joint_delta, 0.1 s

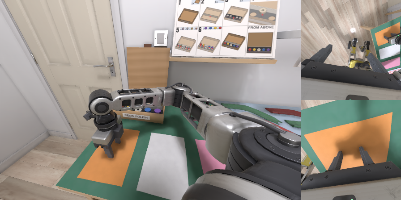R joints 79 38 -78 114 84 -98 35, 386 -122 14, 0 0 -100, 63 -77 0, 51. L joints -10 145 46 86 147 -110 36, 329 234 379, 0 0 -100, 0 -100 0, 110. Torso joints 274. Base. Head -42 30. Camera 107 -61 373, 64 -58 -50, -67 -74 0

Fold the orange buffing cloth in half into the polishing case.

R497500498499496502499500 B500500500
